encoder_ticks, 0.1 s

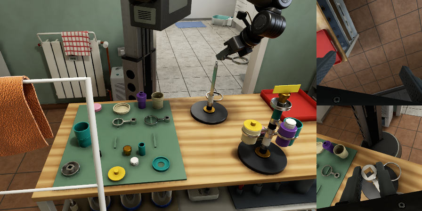R joints 112 27 -133 85 -78 66 156, 447 -262 298, -65 28 -71, 39 92 0, 25. L joints 129 25 -127 91 -72 35 150, 563 264 392, 0 0 -100, 0 100 0, 110. Torso joints 814. Base. Camera 636 -1102 647, -40 71 -58, 87 49 0
3323,2353,540,3012,1164,2797,3826,25,3518,2333,603,3080,1234,2443,3752,110,814,0,0,2048

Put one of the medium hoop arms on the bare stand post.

3317,2384,582,3067,1188,2765,3893,0,3517,2333,602,3079,1234,2443,3751,110,814,0,0,2048
